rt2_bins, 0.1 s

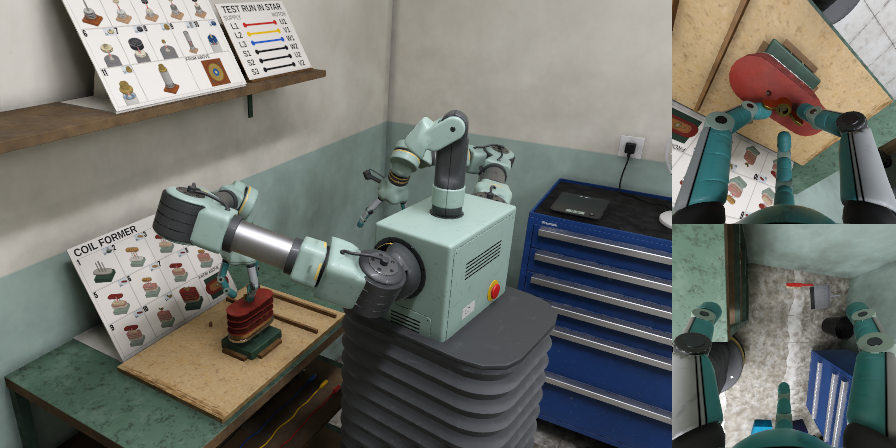R 431 -356 205, 39 -14 -91, -28 -96 2, 142, tips 0 -82 147, 71 41 147, -71 41 147. L 456 174 163, -1 0 -100, -97 23 1, 35, tips 0 26 146, 22 -12 146, -23 -13 146. Camera -520 998 878, 59 -71 -39, -76 -65 1

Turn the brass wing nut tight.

0 128 128 128 128 128 128 0 128 128 128 128 128 128 128 128 128 126 128 132 128 129 171 186 128 128 128 128 128 128 128 128 128
